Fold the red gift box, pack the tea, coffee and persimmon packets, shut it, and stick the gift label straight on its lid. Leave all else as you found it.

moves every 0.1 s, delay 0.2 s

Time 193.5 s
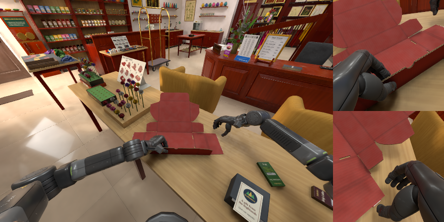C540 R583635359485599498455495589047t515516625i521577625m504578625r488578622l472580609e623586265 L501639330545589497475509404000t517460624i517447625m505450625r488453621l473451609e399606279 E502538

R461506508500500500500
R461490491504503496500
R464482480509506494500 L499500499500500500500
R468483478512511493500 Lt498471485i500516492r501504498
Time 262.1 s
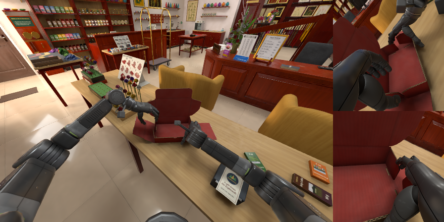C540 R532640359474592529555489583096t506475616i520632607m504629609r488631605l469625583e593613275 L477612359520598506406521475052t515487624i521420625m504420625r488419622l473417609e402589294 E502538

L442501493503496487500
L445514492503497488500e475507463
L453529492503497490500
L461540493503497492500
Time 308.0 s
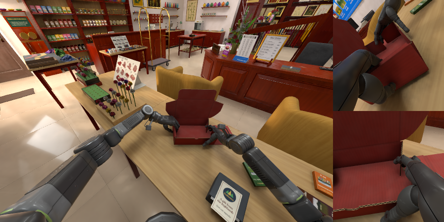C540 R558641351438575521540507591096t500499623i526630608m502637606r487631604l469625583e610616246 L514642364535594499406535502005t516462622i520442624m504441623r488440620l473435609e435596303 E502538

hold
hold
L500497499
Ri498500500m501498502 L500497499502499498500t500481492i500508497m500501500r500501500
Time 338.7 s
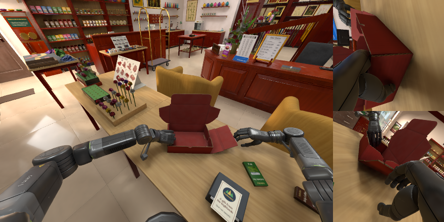C540 R606641341449585515419447524041t515519624i521575625m504576625r487577621l473579609e615597267 L504644351509577563402496519004t514462624i522443625m504444623r487447621l473445609e408597293 E502538

hold
Rm500501500
hold
R498497500500499500500t500498500i500502500m500502500r500502500l500501500
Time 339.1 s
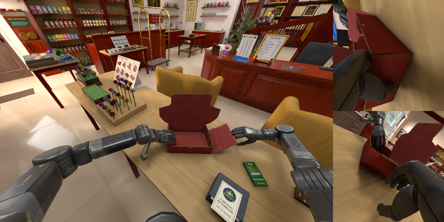C540 R602641343447584512418446518043t515518624i521576625m504576625r488577621l473579609e612596273 L504644351509577563402496519004t514462624i522443625m504444623r487447621l473445609e408597293 E502538

R488488506501497504500t500493500i500507500m500508500r500507500l500505500 Lt501473487i498518492r502507497
R474476514502494509500t500491500i500509500m500510500r500509500l500509500
R462467516502494512500
R457465511502495511500t500496500m500505500e495508499
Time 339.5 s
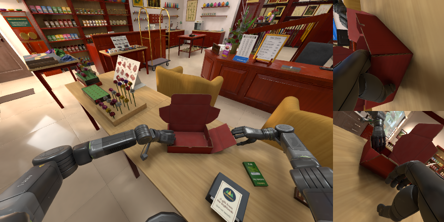C540 R601640343446583511419444517048t515516624i521578625m504579625r487579621l473581609e611596274 L504644351509577563402496519004t514462624i521443625m504444623r487447621l473445609e408597293 E502538

R454471504501497509500m500503500e500516487
R452477501501497507500r500501500e497517489
R452486502500496504500e492515494
R457493502500496499500
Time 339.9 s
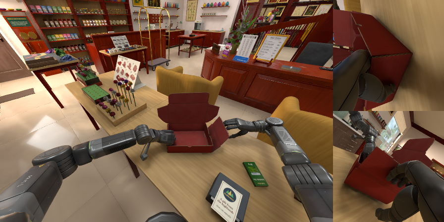C540 R586628348434574509426433510062t515509624i521585625m504586625r487585621l472588609e609598276 L504644351509577563402496519004t514463624i520443625m504445623r488448620l473445609e408597293 E502538

R463502502500497494500m501500500 Lt501472487r500504498
R470507501500498489500m500498500
R475514501499498484500i500503500
R480518501499498481500m500499500
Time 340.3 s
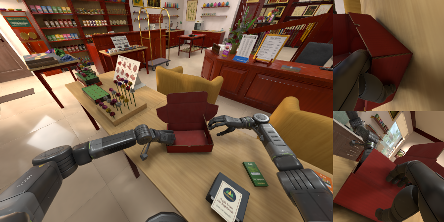C540 R569624349433574505426433506062t515508624i521584625m504587625r487586621l472588609e606602274 L504644351509577563402496519004t514463624i520443625m504445623r488449620l473445609e408597293 E502538

R487521501499498480500
R494523500499498481500
R498517500500499487500i500499500
R500508499 Lr501507497
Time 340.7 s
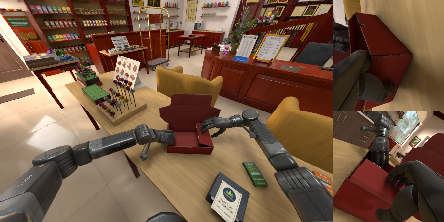C540 R562631350452588502412452505063t515508624i521586625m504586625r487586621l472588609e605602276 L504645351509577563402496519004t513463624i520444625m504445623r488447621l473445609e408597293 E502538

hold
hold
hold
R494501498500500496500t500505500r500495500l500496500
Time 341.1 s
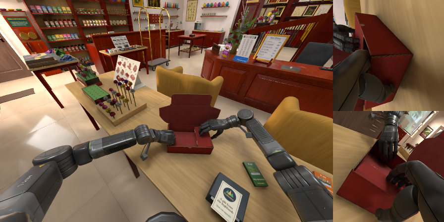C540 R562636350462593502408462504063t515508624i521586625m504586625r487586621l472588609e605602276 L504645351509577563402496519004t513463624i520444625m504445623r488447621l473445609e408597293 E502538

R490502497500501492500t500511500m499500500r500490500l500490500
R491504497499501489500t500512500m499500500r500488500l500489500
R497504498499501490500t500511500m500501500r500488500l500489500
R500505499499500491500t501504500i500497500m501498500r500501500l500503500
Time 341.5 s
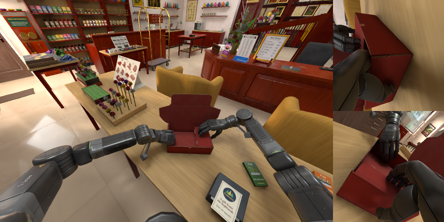C540 R560637350466594502406466504058t515513624i521586625m504586625r487581621l473583610e605602276 L504645351509577563402496519004t513463624i520444625m504445623r488447621l473445609e408597293 E502538

R500505499500500491500t501504499i500496500
R500505499500500490500t501505499i500495500m500496500r500502500l500505500
R501505499500500490500i500495500m500496500r500499500l500500499
R501505499499500491500t500504500l500498500
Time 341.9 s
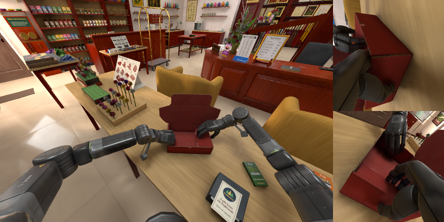C540 R560639350479598501402479505050t515519624i521583625m504585625r487579622l472580610e606601276 L504645351509577563402496519004t513463624i520444625m504445623r488447621l473445609e408597293 E502538

R501505499499500491500i500495500m500497500r500498500l500498500e502494503
R501504499500500491500t500504500m500497500r500499500l500498500
R502504499500500491500i500496500m500497500l500497500
R501503499500500494500t500504500i500496500m500497500r500499500l500497500 Lt501473488r501508496
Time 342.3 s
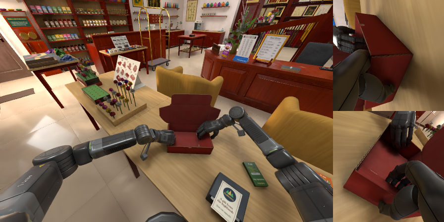C540 R561641349491600500401491505043t515523624i521580625m504581625r487578622l472579609e606599277 L505644351509577563402496519004t513463624i520444625m504445623r488447621l473445609e408597293 E502538

Ri500496500m500497500l500497500
R500500499500500499500t500503500i500496500m500497500l500497500
R500499499t500504499i500495500m500497500r500499500
Rm500497500l500498500
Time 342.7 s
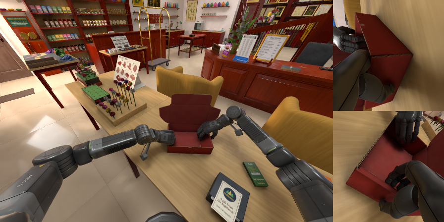C540 R562642349500600500400500505036t515526624i521577625m504578625r487577622l472576609e606598278 L505644351509577563402496519004t513463624i520444625m504445623r487447621l473445609e408597293 E502538

Rt500504499i500495499r500499500l500498500
R502499499500500502500t500505499i500495499m500497499r500499500
R504498499500500504500t501507498i500495499r500498500l500498500
R506498499501500507500t501508498i500495499m500497499
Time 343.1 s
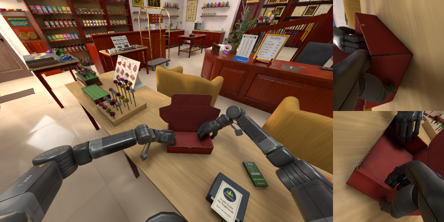C540 R562642349500600500400500505032t515528624i521575626m504576625r487576622l472573609e606598278 L505644351509577563402496519004t513463624i520444625m504445623r487448621l473445609e408597293 E502538

R506498499501500509500i500493499r500498500
R506498499501500510500t500506499i500493499m500496500r500498500
R505498499500500510500t500505499i500492499m500496500
R505498499500500510500t500506499i500492499m500496500r500498500l500499500
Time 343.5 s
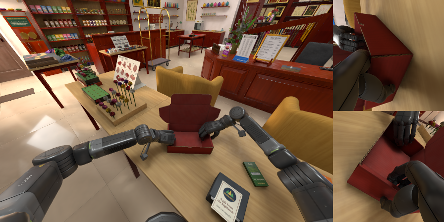C540 R563642349492600501400492505026t516533622i521573625m504574625r487574622l472571609e607599276 L505644351509577563402496519004t513463624i520444625m504445623r487448621l473445609e408597293 E502538

R505499499500500510500t500506499i500491499m500495499r500498499l500498500
R506499499501500508500t501507498i500490498m500494498r500497499l500497500
R505500499501500506500t501508498i499488497m500493498
R504499499t501509497i499487497m500493498l501498500
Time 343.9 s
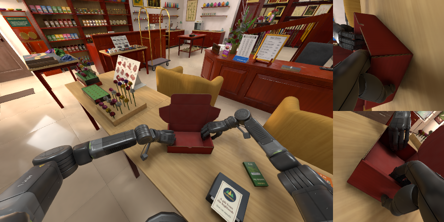C540 R565642349478597501403478505019t516537622i521571625m504572625r487572622l472570609e607600275 L505644351509577563402496519004t513463624i520444625m504445623r487448621l473445609e408597293 E502538

Rt501510497m500493498
Rt501511496i500486496m500492498
Rt501512496i500485496r500498500
Rt501513495m500491497
R502498500500501501500t501514495i499484496r500497500 Li499518491r502509495
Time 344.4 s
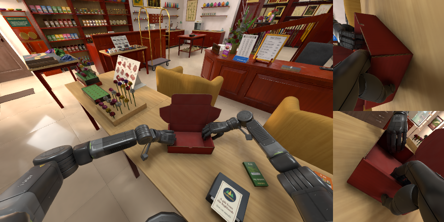C540 R565642349472596502404472504017t516538622i521570625m504570625r487571621l472569609e607601274 L505644350510577563402496520004t513463624i520443625m504445623r487447621l473445609e408597293 E502538

R503498500500501504500t501515494i499483495
R504499499500500507500t501516494m501491497r501497499
R506500499500500508500t502518493i499482495m501490497r501496499 Lt501474489i504516494r501508496
R506500499500500508500
R505499499501501508500t502518492i499481494m500489496
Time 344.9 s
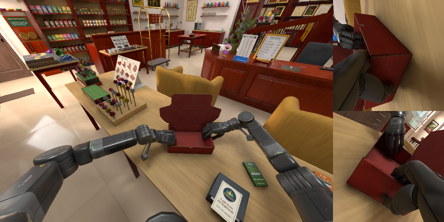C540 R566642349467594502406466504016t516538622i521570626m504570625r488570621l472570610e606602275 L505645350510578562402496520004t512462623i516443624m504444623r488447620l473445609e408597293 E502538

R504498500501501506500t502519492i499480493l500497499 Lt501476490i500520491m500507497r502509495
hold
Rt502519492i500478493m500488495r500495499 Li496522489
Lt499473488i491522488r501506497
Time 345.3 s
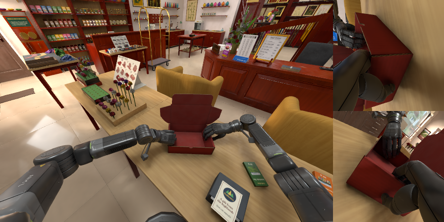C540 R566642349459591502409459504015t516539622i521570626m504570626r488571622l472571609e605603275 L506644350510577563402497520004t514462624i527443625m504444623r488447620l473445609e408597293 E502538

R502497500500502501500
Rt501518492i499482494m500491497r500496499l500496500 Lt501474489i497521490
Lt503475489i499520491m501507496
hold
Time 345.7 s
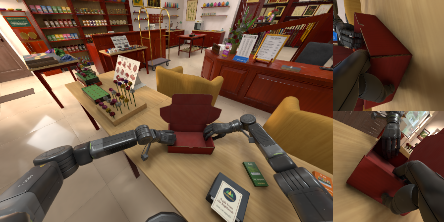C540 R566642349458591502409458504012t516540622i522567625m504567625r488568621l472571609e605603275 L505645350510578562402497519004t512462624i521443625m504444624r489446620l473445609e408597293 E502538

Rt501520492i498481494m501490497r500496499l500496500 Li496522489
R502498500500501501500
R502499500500501502500 Lt503475489i498521490
R502499500500501503500 Lt504475489i500520491
R502498500500501503500
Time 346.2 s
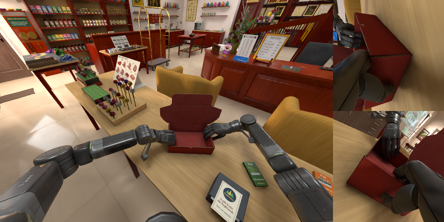C540 R566642349458591502409458504011t516540622i520566625m504566625r487568621l472570609e605603275 L505645350510578562402497519004t512462624i520443625m504444623r489446620l473445609e408597293 E502538

R502498500500501503500 Li501519491
R502498500500501503500 Li504516493
Li501518492
Li497522489r500506497
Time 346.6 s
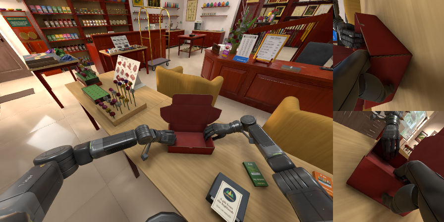C540 R566643349455589502411455504011t516540622i520566625m505566625r487567621l472570609e604603275 L505645350510578562402496520004t512462624i519443625m504444623r489446620l473445609e408597293 E502538

Li499520490
Li501518492r500507496
Rt501516493i500486495m500493497
R500496500500502497500t500506498i500494499m500497499r500499500l500498500
R497494500500502492500t500499500i500501500m500501500r500501500l500501500
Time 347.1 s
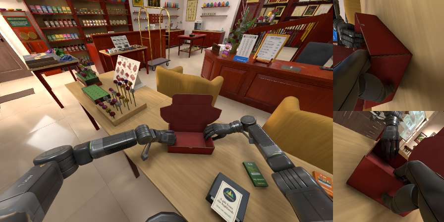C540 R566643349454589502411454503010t516540622i520566625m505566625r487567621l472571609e604603275 L505645350510578562402496520004t512462624i518443624m504444623r488446620l473445609e408597293 E502538

R495493500500501489500t500499500m500501500l500502500
R493494500500501488500t500498500i500502500m500502500r500502500l500503500
R493496500500501488500t500498500i500502500m500502500r500503500l500503500
R493499500499500487500t500493501i500504500m500505500r500505500l500504500
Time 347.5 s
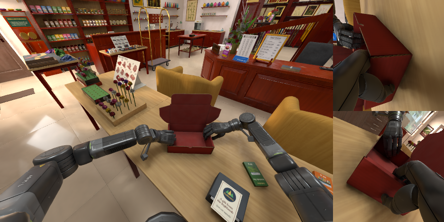C540 R566641349464593502407464504014t515538623i520568626m504568626r487569621l472572609e605602275 L505645351509578562402496519004t512462624i518443624m504444623r488446619l473445609e408597293 E502538

R493501499499500487500t500488501i500503500m500502500r500503500l500501500 Lt504475489r501505497
R493501500500500487500t500489501i500500499m500500499r501500500l500499500
R493503499500500485500i500499500m500498500r500498500l500497500e502492504
R493505499499500482500r500498500
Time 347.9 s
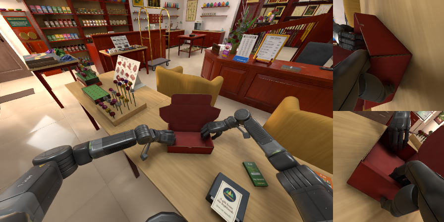C540 R564642349481598501402481505027t515529624i520571626m504571626r487573621l472575609e606600275 L504645351509578562402496519004t512462624i518443624m504444623r488446619l473445609e408597293 E502538

R494505499499500483500 Lr500504498
R496503500500500486500t500499501
R498501500500500491500
hold
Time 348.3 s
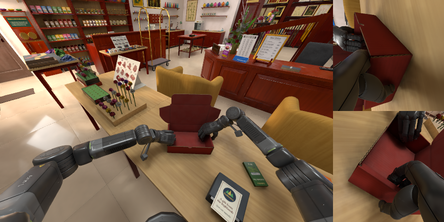C540 R563644349503600500400503505030t515525624i520570626m504570625r487571621l472573609e606598278 L505645351509578562402496519004t512462624i518443624m504444623r488446619l473445609e408597293 E502538

hold
hold
R498498499501500505500t500506500i501494500m500495500r500496500l500495500
R498496499501500510500
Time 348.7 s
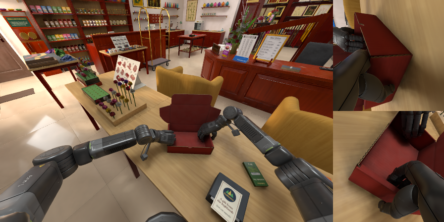C540 R563645349509600499401509505031t515524625i520570626m504570626r487571621l472573609e606597279 L505645351509578562402496519004t512462624i518443624m504444623r488446619l473445609e408597293 E502538

R501495499501500513500t500506500i500494500m500494500r500496500l500495500
R504495499500500513500t500501500i500496500m500497500r500496500l500494500
R506495499500500513500t501513496i499493498m500497498r500492500l500494500
R506496499501500512500t502525491i499487495m500494497
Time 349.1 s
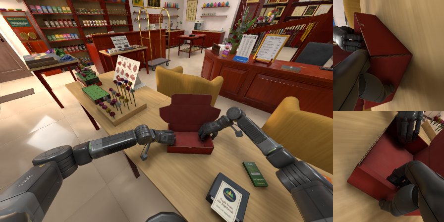C540 R563644349496600501400496505022t515528625i521565626m504565626r487567621l472567609e606598277 L504645351509578562402496519004t512462624i518443624m504444623r488446619l473445609e408597293 E502538

R506496499501500512500t504532486i499483493m500492496r500496500
R506496499501500512500t503528488m500492497r501494498l501497499
R505496499500500512500i500482494m500491497r501493497l501496499
R504496499500500511500i500483494m500493498r501495498l501495499
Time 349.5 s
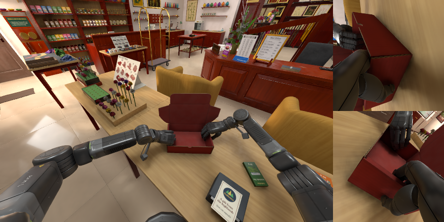C540 R564642349479598501402479505010t515537623i520562625m504562624r487562622l472563610e607600275 L504645351509578562402496519004t512462624i518443624m504444623r488446619l473445609e408597293 E502538

R502496500500501510500r500497499
R502495500501501509500t502523490r500498500
Rt502524489i498487494
Ri498487495
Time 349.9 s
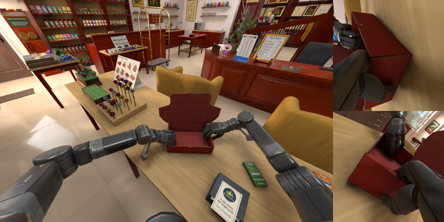C540 R565642349467594501406467504005t516538622i522557624m504558624r488559621l473562609e606602275 L505645351509578562402496519004t512462624i518443624m504444623r488446619l473445609e408597293 E502538

R500495500500502503500
Lt505475489i502519491r501503499
hold
R500496500504501502500t501519492i500491497m500498499l500498500 Lt502487495i501510496m500504498r500502499
R500497499510501498500t500515495i500494498m500499500 Lt499500500i499500500m500501500r499500500
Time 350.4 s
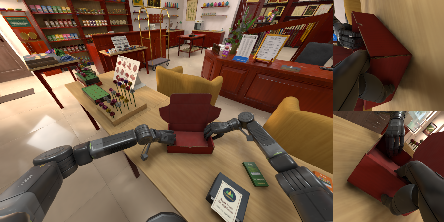C540 R565642349466594501406465504005t516537623i520557624m504558624r488559621l472562609e606602275 L505645351510578562402497519004t512462624i518443624m504444623r488446619l473445609e408597293 E502538

R499498497515501495500t500512496i500495499m500500499r500499500 Lt499501500i499499500m500499500r499499500l500499500
R499499496517501493500t499509497i500496499l501496499 Lt500501500i499499500m500498500r500498500l500498500
R498500496518500493500t498507497m500500499 L497502499t500502500i499499500m500498500r500498500l500497500
R498501497518500492500t498507498i500493498m500497500l501496499e514502478 Lt500503500i499498500m500498500r500497500l500496500
